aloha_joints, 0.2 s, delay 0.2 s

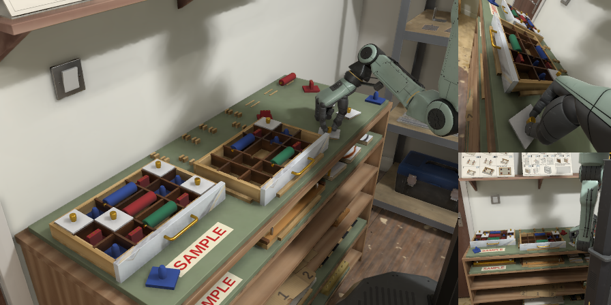R joints 53 -7 113 36 -93 -69, 382 -199 49, 0 -1 -100, 93 37 0, 2, tips 19 39 148, 22 69 150, 8 52 87, -13 49 77. Torso joints 768. Base. Camera 392 1222 777, 20 -84 -51, -97 -23 -1
[0.933, -0.126, 1.966, 0.623, -1.630, -1.211, 0.02, 0.019, 0.039, 0.148, 0.022, 0.069, 0.150, 0.008, 0.052, 0.087, -0.013, 0.049, 0.077, 0.768, 0.000, 0.000, 0.000]

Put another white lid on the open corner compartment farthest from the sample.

[0.933, -0.122, 1.983, 0.624, -1.647, -1.199, 0.00, 0.020, 0.048, 0.146, 0.023, 0.060, 0.147, 0.008, 0.051, 0.081, -0.013, 0.048, 0.073, 0.768, 0.000, 0.000, 0.000]
